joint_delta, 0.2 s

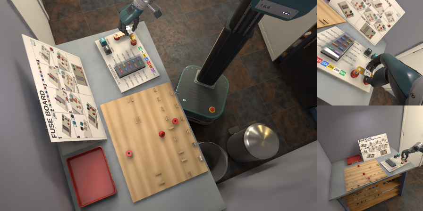R joints -50 13 53 123 36 -56 14, 172 -510 83, 2 -2 -100, 72 -69 3, 18, tips 16 30 125, 24 63 125, 7 62 125, -10 43 56, -22 42 51. Torso joints 871. Base. Camera 796 -244 1045, -32 -2 -95, -31 95 8

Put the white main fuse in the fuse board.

R489500497491517520480485t501518495i499492497m499490496r500500500l500500500 B500500500
